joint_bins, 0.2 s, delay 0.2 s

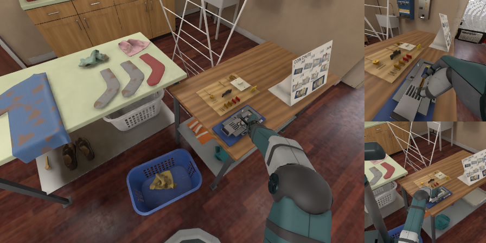R joints -68 63 72 -3 48, 311 722 103, -29 47 -83, 85 52 0, 18, tips 15 23 124, 15 68 126, 7 44 63. Torso joints 684. Base. Head 85 55. Camera -55 245 825, 5 57 -82, 100 -9 0

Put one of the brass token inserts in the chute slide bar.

128 128 128 128 128 7 128 128 128 128 128 128 128 128 128 128 113 128 125 128 128
